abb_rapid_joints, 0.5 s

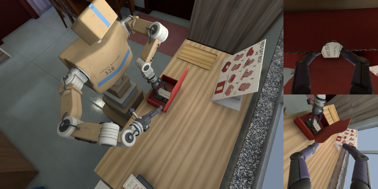R joints 105 41 -84 70 -59 48 84, 512 -157 286, 8 86 -50, 48 40 78, 66, tips 0 -41 146, 0 41 147. L joints 112 -8 -125 107 -64 -25 115, 450 73 41, 59 1 -81, -1 100 0, 49, tips 0 33 145, 0 -33 146. Torso joints 412. Base. Camera 646 -367 962, -32 33 -89, 83 55 -10
T_ROB_R: MoveAbsJ [104.7,41.1,-84.1,69.9,-58.6,48.5,83.8], vmax, fine, tool0;
T_ROB_R: g_MoveTo 65.7;
T_ROB_R: Set_thumb [0.0,-41.4,146.2];
T_ROB_R: Set_index [0.0,40.8,146.6];
T_ROB_L: MoveAbsJ [112.1,-8.1,-124.7,107.1,-64.1,-25.2,115.2], vmax, fine, tool0;
T_ROB_L: g_MoveTo 49.0;
T_ROB_L: Set_thumb [0.0,32.9,145.5];
T_ROB_L: Set_index [0.0,-32.7,146.3];
Set_torso [412.4];
Set_base [0.0,0.0,0.0];

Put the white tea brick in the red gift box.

T_ROB_R: Set_thumb [0.0,-41.6,146.2];
T_ROB_R: Set_index [0.0,41.1,146.6];
T_ROB_L: MoveAbsJ [111.1,-8.3,-125.1,106.7,-63.9,-26.0,115.1], vmax, fine, tool0;
T_ROB_L: g_MoveTo 58.5;
T_ROB_L: Set_thumb [0.0,38.4,146.0];
T_ROB_L: Set_index [0.0,-38.7,146.7];
Set_base [0.0,0.2,0.0];
